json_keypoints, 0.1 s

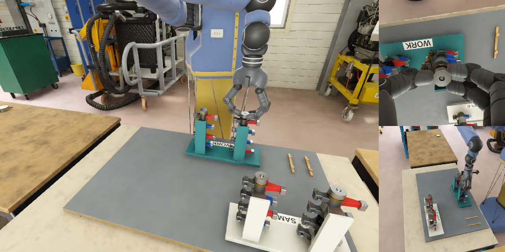R 719 -15 195, 1 0 -100, 47 88 1, 19, tips 0 -24 159, 15 17 160, -15 18 160. Base. Camera 1342 -215 525, -86 0 -51, 1 100 -1
{"arm": {"points": [717.0, -15.0, 314.8, 709.7, -31.7, 194.6, 727.8, 2.6, 195.0], "thumb": [0.0, -23.7, 158.8], "index": [15.2, 17.3, 159.8], "middle": [-15.2, 18.0, 159.7]}, "base": [0.0, 0.0, 0.000]}

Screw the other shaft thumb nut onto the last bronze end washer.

{"arm": {"points": [716.2, -13.7, 314.8, 708.6, -21.6, 194.7, 727.1, -6.0, 194.9], "thumb": [0.0, -17.9, 155.9], "index": [15.2, 13.3, 158.0], "middle": [-15.2, 12.7, 157.2]}}
